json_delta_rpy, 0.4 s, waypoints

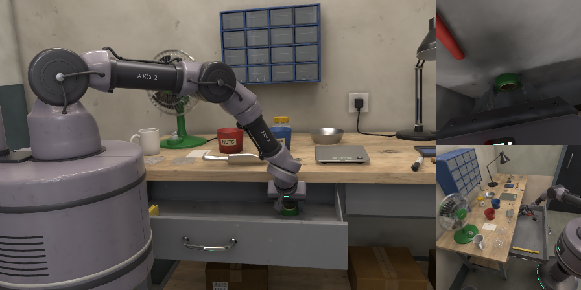R 548 -433 25, 71 -1 -71, 1 100 0, 60. Camera -739 -514 520, 95 23 -21, 22 -97 -6

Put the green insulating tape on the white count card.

{"arm": {"position": {"x": -86.2, "y": 43.9, "z": 79.8}, "rotation": {"roll": 6.4, "pitch": 8.5, "yaw": -6.5}, "grip": 0.45}}
